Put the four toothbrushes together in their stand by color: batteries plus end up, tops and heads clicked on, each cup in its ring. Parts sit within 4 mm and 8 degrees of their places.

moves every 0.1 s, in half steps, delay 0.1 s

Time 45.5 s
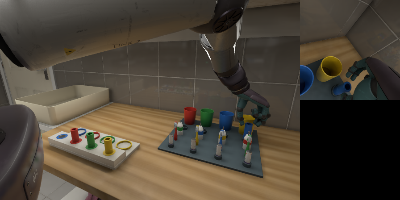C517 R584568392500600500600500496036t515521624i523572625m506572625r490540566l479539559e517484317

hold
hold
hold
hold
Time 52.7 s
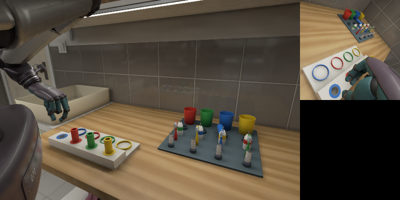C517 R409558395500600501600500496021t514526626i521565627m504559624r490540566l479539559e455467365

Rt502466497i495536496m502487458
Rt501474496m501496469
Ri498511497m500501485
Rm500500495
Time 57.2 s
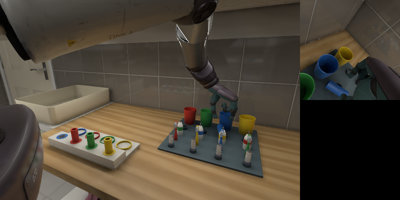C517 R564564402500600500597500477025t515519624i515575625m506543575r490540566l479539559e511478327

R499510497498502499500
R499524497
R499542497
R499554497500502500500
R497558497
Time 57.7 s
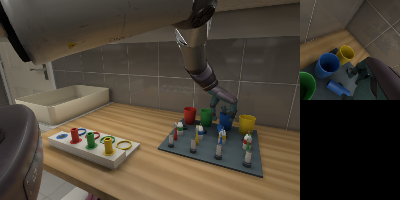C517 R564569402500600499597500477025t515519624i515575625m506543575r490540566l479539559e511482328

R499552497
R499542497
R499532497
hold
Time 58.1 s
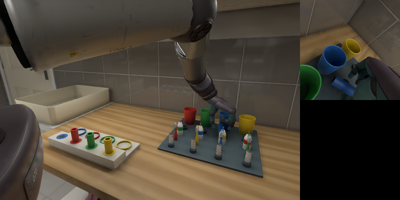C517 R564577402500600500597500476025t515519624i515575625m506543575r490540566l479539559e511487330

R499508497
hold
hold
hold
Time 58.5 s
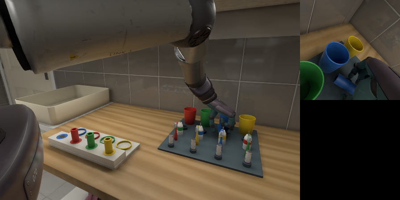C517 R564579402500600500597500476025t515519624i515575625m506543575r490540566l479539559e511487330

Rt500504501i500495500
hold
Rt500505500i500495500
Rt500505500i500495500
Rt500505500i500495500
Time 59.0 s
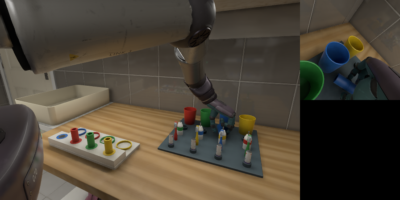C517 R564579402500600500597500476018t515523625i515570626m506543575r490540566l479539559e511487330

Rt500504500i500499500
Rt500505500
Rt500505500
Rt500505500
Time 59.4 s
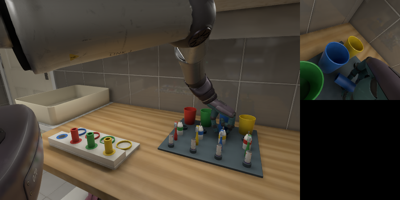C517 R564579402500600500597500476011t516530625i515570626m506543575r490540566l479539559e511487330

Rt500505500
Rt500505500
Rt499505500
Rt500503499i500495499m500500499
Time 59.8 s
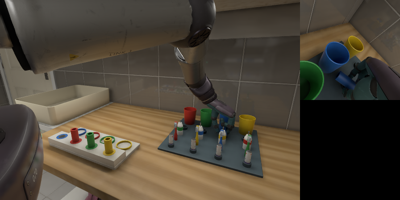C517 R564579402500600500597500476007t516534625i515570626m506543575r490540566l479539559e511487330

Rt500507497i501489497m500500498r500500498l500500499
Rt501512495i502484496m500500497r500500497l501500497
Rt501513495i502483495m500500497
Ri502484496m500500497r500500497l501501497
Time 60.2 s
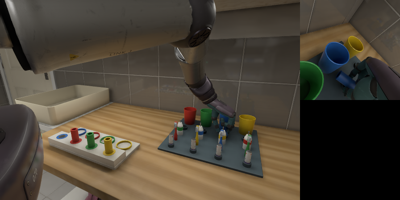C517 R564579402500600500597500476005t515536624i515568625m506544572r490540564l479539557e511487330

Rt501511496m500500497r500500497
Ri502485496m500500497l500500498
Rm500500497r500500497l500500498
hold
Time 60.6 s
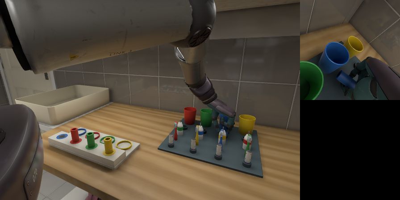C517 R564579402500600500597500476004t515537623i515569625m506544568r490540561l479540554e511487330

Rt501510497m500500497r500501497l500501498
hold
R499494497m500500497r500501498l500501498
R498484499
R496472498
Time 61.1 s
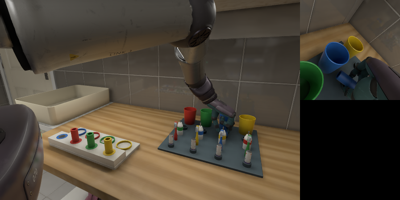C517 R564579402500600500597500476004t515536624i515568625m506544565r490541558l478541552e511487330

R499460497t502512496m500501499r499501499l500501499
R487452499500496500500
R470442504500488500500
R442436512500478500500t501512496m500501499r500502499
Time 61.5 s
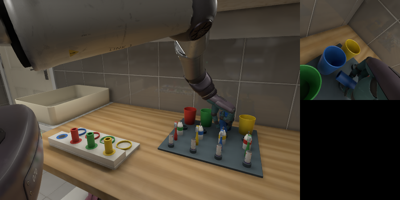C517 R562572402500600500598500478005t516536624i515567625m506545563r490542556l478542551e511482329

R415436520500468500500
R393444525500460500500
R381456527500454500500
R376468529499452502500
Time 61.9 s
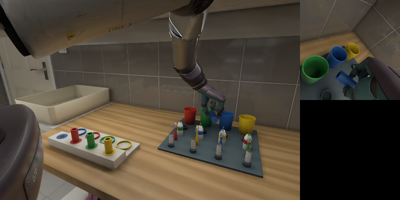C517 R549563406500600500600500495006t516536624i515567625m506545562r490543556l478542551e509471325

R374478528499452502500e490464493
R373488530499452502500
R374496528500452500500
R375506531500452500500
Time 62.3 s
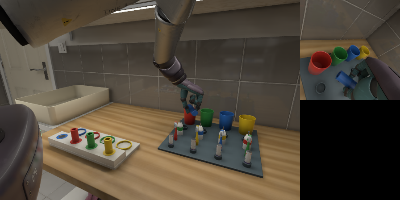C517 R527560411500600499597500525006t516536624i515567625m506545562r490543556l478542551e507465325

R376516529500452500500
R373528530500452500500
R376542529502454501500
R384558526502456501500
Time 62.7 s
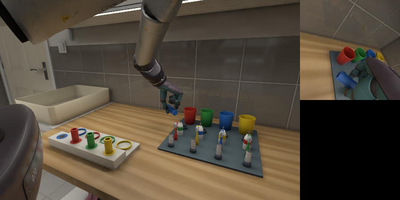C517 R507564417501600499587500549006t516536624i515567625m506545562r490543556l478542551e505464329

R399572521501462503500e493548541
R423576516499470502500e494552539
R449574511500482500500e497552531
R474560504500490500500e499544523
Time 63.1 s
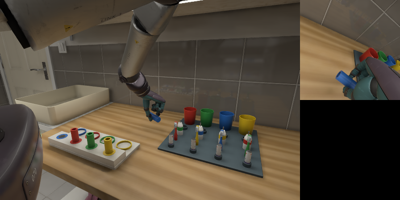C517 R494575420500600499577501563006t516536624i515567625m506545562r490543556l478542551e504472335

R489544500
R496530498
R497522497
R499516497
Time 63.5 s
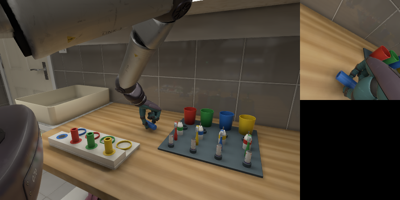C517 R492582420500600499575501566006t516536624i515567625m506545562r490543556l478542551e503476337

hold
hold
R499500497
hold
hold
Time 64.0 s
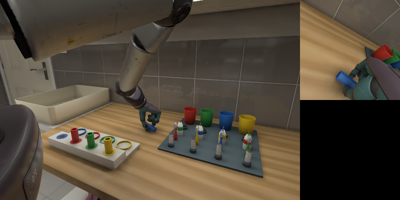C517 R492584420500600499576500566006t516536624i515567625m506545562r490543556l478542551e503477338

Rt501506498i501493498
Rt500499500i500499500
Rt500498500i500502500
Rt500496500i500505500
Rt500485500i500512500m500499503r500499502l500499501
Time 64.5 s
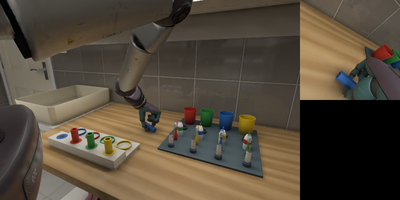C517 R492584420500600499576500566009t516533624i515569625m506545562r490543556l478542551e503477338

Rt500481500i500515500m500499506r500496504l501497503
Rt500481499i500514500r500499505l500499504
Rt500486499i500510500m500500506r500499503l500499503
Rt500498500m500500506r500501505l501500506
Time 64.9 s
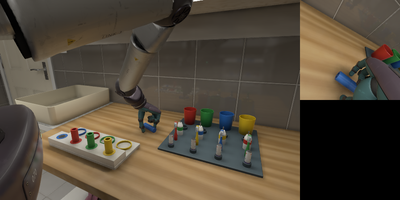C517 R492584420500600499576500566036t516513623i515584625m506544569r490541560l478540554e503477338

Rt500504501m500499505
Ri500501500
Ri499499501r500500502
Ri499496500m500500501r500499502
Ri500495500
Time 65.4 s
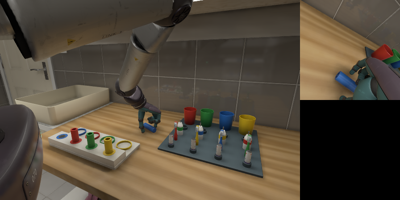C517 R492584420500600499575500566033t515516624i514584625m506543574r490541566l479540559e503477338

hold
Ri500495500
Rt499501500i500495500
Ri500495500
Rt501519497i502481498m500500499r500500499l500500499
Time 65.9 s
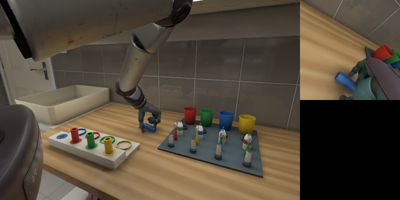C517 R492584420500600499576500566030t515516624i515579625m506543574r490540566l479540559e503477338

Rt503540487i505461488m500500497r500500497l500500497
Rt505547479i507454479
Rt499485502i499514502m500500501r500500501l500500501
Rt499480503i500517503l500500502
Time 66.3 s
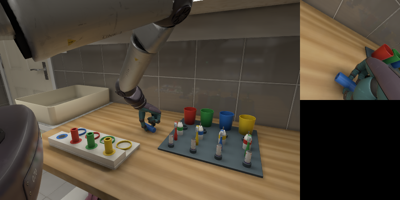C517 R492584420500600499576501566007t516532622i516564623m506543572r490540564l479540557e503477338

Rt499478502i499519502
R499494497t499489501i499515501l500500501
R501486498t500501500i499509500
R501472498i499504500
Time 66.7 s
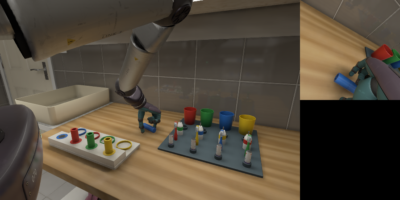C517 R492583420500600499575501566036t515513625i515584626m506543574r490540566l478540559e503477337

R499458497i500495500
R498444499499500497500i500492500
R496430500492500492500
R495426502484500486500i500496500
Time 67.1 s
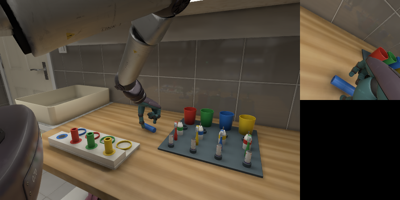C517 R492576420501600498576500566029t515516624i515578626m506543574r490540566l478540559e502471336

R493434506477500479500e461466529
R490450507470500474500
R490466507468500473500
R490478507467500475500
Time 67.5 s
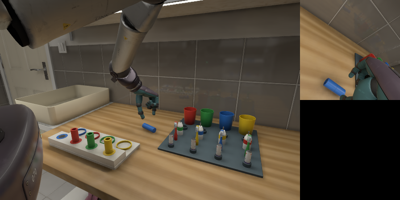C517 R491567421514598484576500566028t515517625i515577626m506543574r490540566l478540559e496466342

R491486505473500477500
R492492503475500478500
R492496503477500479500
R493500506475500478500
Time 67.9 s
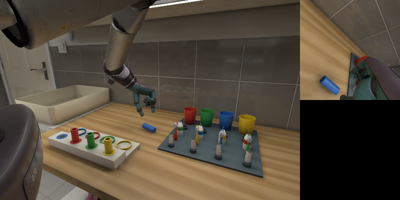C517 R491565422526592469576501566028t515517625i515577626m506543574r490540566l478540559e488468349

R492502508472500475500
R490502507468500473500
R491502505468500473500
R491502505472500475500
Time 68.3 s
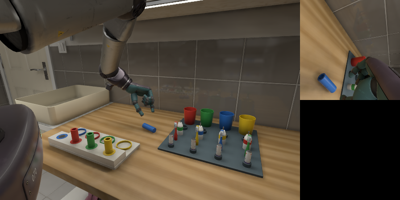C517 R490565423538581455576501565028t515517625i515577626m506543574r490540566l478540559e480472357

R494502504477500479500
R496506500483500484500
R496514498
R499516497
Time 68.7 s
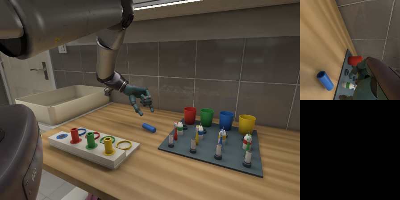C517 R489566423546571446576501565028t515517625i515577626m506543574r490540566l478540559e473477362

R499514497
hold
hold
hold
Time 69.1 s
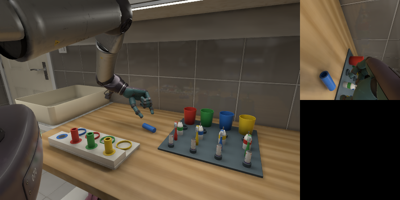C517 R489568423546571446576501565028t515517625i515577626m506543574r490540566l478540559e473479362

hold
R503510497
R509524495500498500500
R511544494
R511560494499498497500
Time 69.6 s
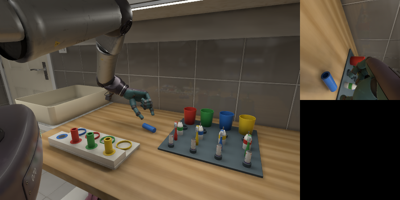C517 R491571423546571446575501566028t515517625i515577626m506543574r490540566l478540559e473481363

R506564496
R502560496501498498500
R501546498
R499536497
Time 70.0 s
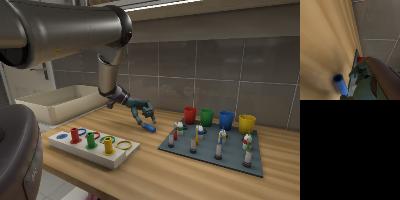C517 R491581423547570446575500566028t515517625i515577626m506543574r490540566l478540559e472488364

hold
R499510497
R502502496500500500500
hold
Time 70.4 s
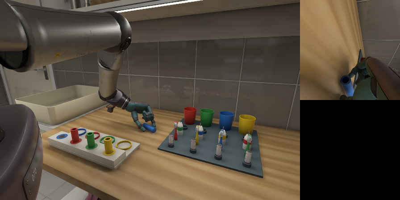C517 R491584423547570447575500566028t515517625i515577626m506543574r490540566l478540559e472490365

hold
R499498497
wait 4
R497498497
hold
hold
hold
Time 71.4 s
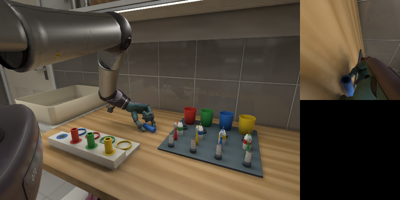C517 R491584423547570447575500566028t515517624i515577626m506543574r490540566l478540559e472490365

Rt500505500i500494500
hold
Ri500493500
Rt500504500i500493500
Rt500504500i500493500
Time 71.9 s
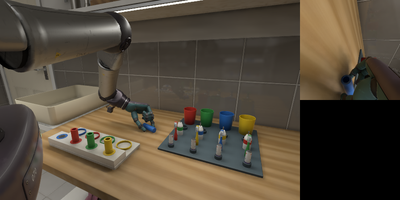C517 R491584423547570447575500566021t515521625i515570626m506543574r490540566l478540559e472490365

Rt500505500i500493500
Rt500505500i500493500
Rt500505500i501493500
Rt500505500i501493500
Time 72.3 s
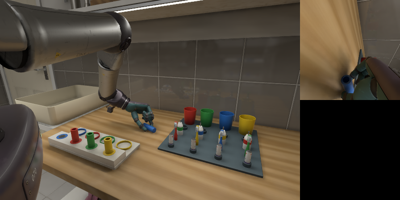C517 R491584423547570447575500566011t515526625i515562626m506543574r490540566l478540559e472490365

Rt500505499i501493498
Rt501513496i502486494m500500497r500500498l501500498
R499498497t502518494i503482492r500500497
Rt501512497i502489496m500500497l501500497
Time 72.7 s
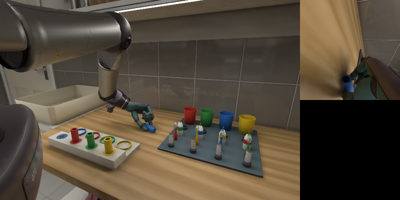C517 R491584423547570447575500566009t515527625i516559625m507544573r490540565l479540558e472490365

Rt501509498i501492498m500500497r500500497
Rm500500497r500500497l500500498
Rm500500497l500500498
Rm500500497r500500497l500500498
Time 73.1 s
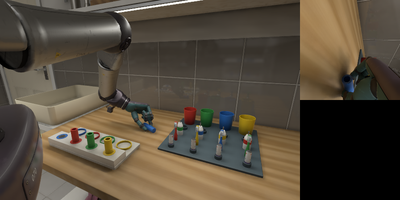C517 R491584423547570447575500566009t515527624i515560626m507544569r490540561l479540556e471490365

hold
Rm500500497r500501497l500501498
R501496498
R501484498m500500497r500501498l500501498
R499468497
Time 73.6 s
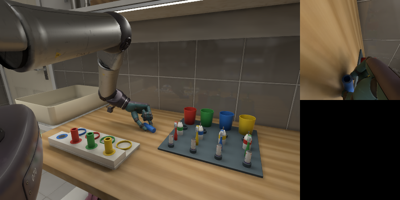C517 R491584423547570447575500566010t515527624i515560626m507544565r490541558l478541552e472489365

R495446496502502501500m500501498r499501499l500501499
R490424493506504501500
R477402488514508502500
R460388482523514501500r500501499l500500499
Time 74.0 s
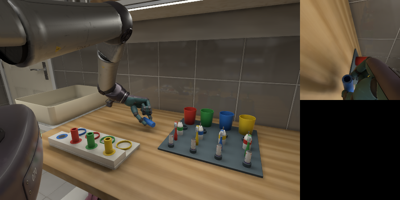C517 R490573422546572448576498565010t515527624i515560626m507545563r490542557l478542551e473481363

R447394477531518503500
R438412473536522503500t501510497i502490496r500501499e504432476
R433438468538524503500t501512497i502488496
R429460467540526502500t501514496i502486495
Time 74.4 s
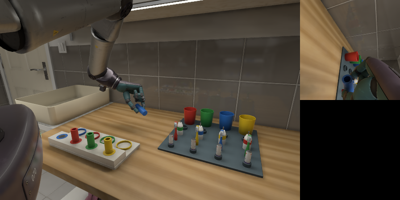C517 R479558418539583460584487553010t515528624i516560625m507545563r490543556l478542551e474469359

R429478467540526502500t501516495i502484494
R429488469542526503500t501510498i502490497
R429494469542526503500t500508498i501491497
R429494469542526503500
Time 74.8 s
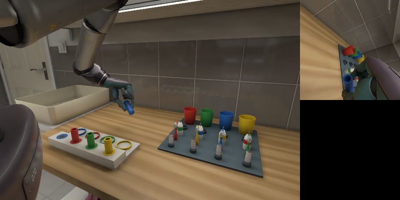C517 R469557415533590473590479539010t515528624i516560625m507545563r490543556l478542551e473465358

R429496467541526505500
R428496466541526505500t501509498
R429498467541526505500
R429498469542526503500
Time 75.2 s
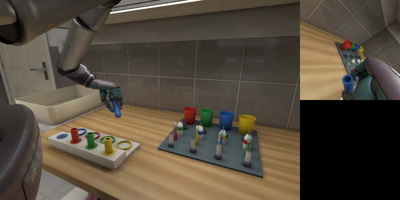C517 R457557411528595490594474520010t515527624i516560625m507545563r490543556l478542551e470463358

R427498468540526502500
R428498466540526502500
R428498466542526503500e452490514
R428498466542526503500e446488514
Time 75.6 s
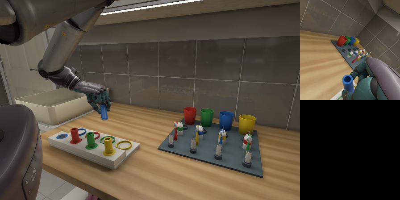C517 R446557406527596509596473500010t515527624i516560625m507545563r490543556l478542551e465463360

R427498468542526503500e435484513
R427500468541526505500e429486513
R427500468541526505500e431492513
R427500468542524503500e433500514
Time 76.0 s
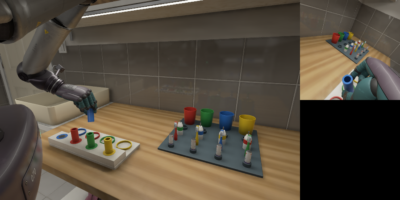C517 R434557402527592527595478480010t515527624i516560625m507545563r490543556l478542551e454460362

R428500466542524503500e427500512
R427502468542526503500e420498509
R427502468541526505500e418502508
R427502468540526504500e423512510
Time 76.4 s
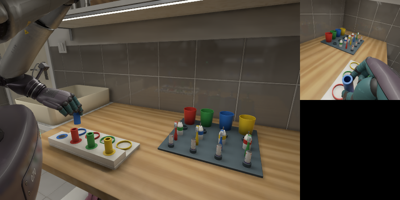C517 R422557398531584544592486463010t515527624i516560625m507545563r490543556l478542551e442460364

R430506470540524504500e431516509
R436508472536522503500e426514505
R447512477530518502500e429512502
R458514482523514501500e439510500
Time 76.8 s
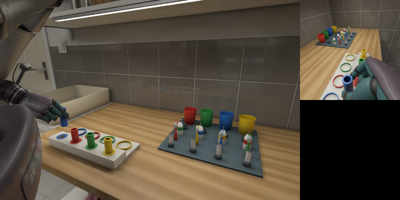C517 R411558394536574557586497449010t515527624i516560625m507545563r490543556l478542551e431462365

R473522488514508502500e455516502
R487528494508504501500
R495524496504502502500
R499514497
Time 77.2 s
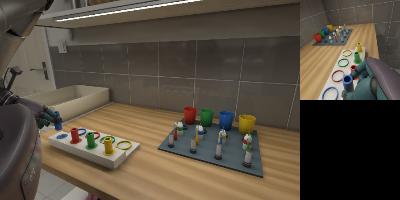C517 R409561393538571560584500446010t515527624i516560625m507545563r490543556l478542551e425465365

hold
R501500498
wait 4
R503498499
hold
hold
